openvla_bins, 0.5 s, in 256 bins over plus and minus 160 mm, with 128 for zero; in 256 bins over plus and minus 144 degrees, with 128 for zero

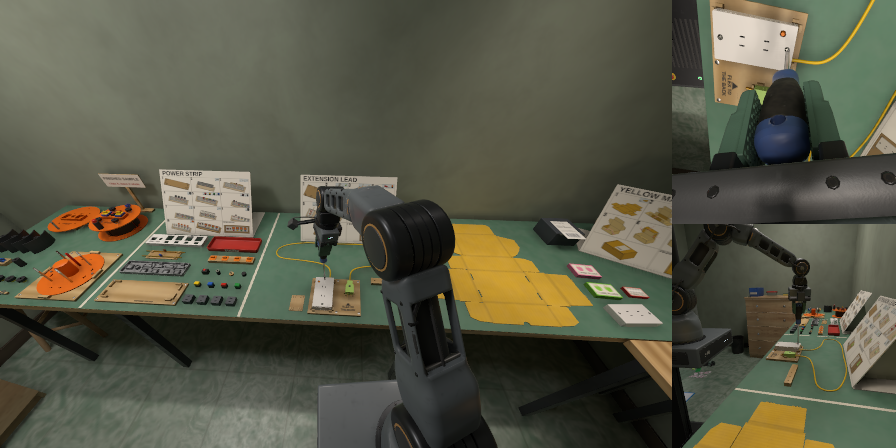R -44 78 732, -16 78 60, -30 -62 72, 31. Base. Camera 745, 0 -76 -66

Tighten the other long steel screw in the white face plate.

130 128 128 128 86 92 59 128 128 128
